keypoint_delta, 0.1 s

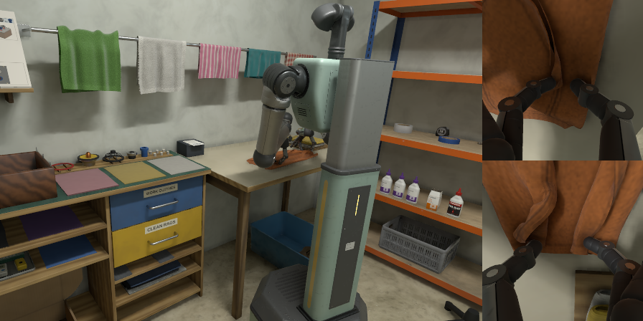R 441 497 1959, 7 99 -8, -69 11 72, 51, tips 0 -35 145, 23 102 129, 0 34 147, -23 103 129. L 229 499 1682, -8 99 7, 69 10 -71, 17, tips 0 19 145, 23 -102 129, 0 -16 147, -23 -103 129. Base. Camera 1286, 2 29 96, 100 -6 0

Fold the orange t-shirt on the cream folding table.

R508499492504500496497501503t500498500i500500500m500502500r500499501 L507499492496499505502500499t500500500i500500500m500500500r500500500 B500500500
